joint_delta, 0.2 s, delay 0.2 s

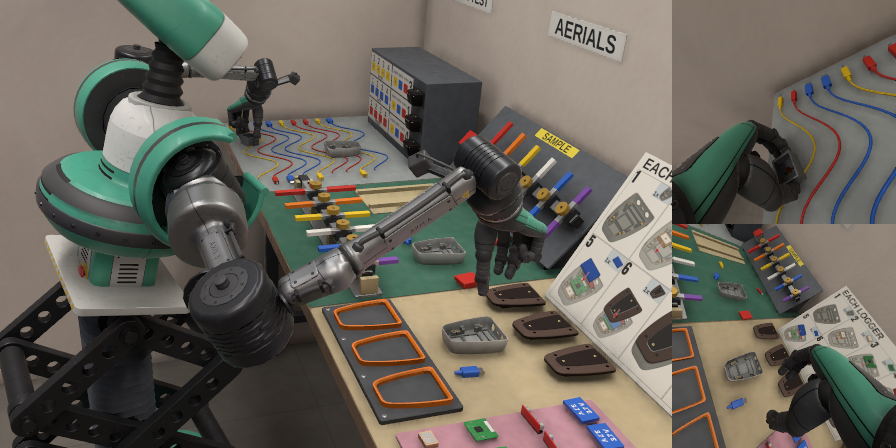R joints 132 109 -91 106 104 -84 -24, 398 -497 173, 0 0 -100, 91 41 0, 50, tips 15 14 125, 24 79 125, 7 80 125, -10 41 66, -21 40 59. L joints 113 77 -108 81 58 -92 105, 491 616 21, 0 0 -100, 18 -98 0, 35, tips 16 -20 124, 23 -70 125, 6 -70 125, -10 -40 64, -21 -39 58. Torso joints 163. Base. Camera -244 -1181 670, 45 79 -42, 88 -48 4

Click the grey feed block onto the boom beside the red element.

R500500500500500500499501t500501500i500500500m500500500r500500500l500500499 L525518524550490460476485t502475493i499514497m499514495r500500496l501499497 B500500500
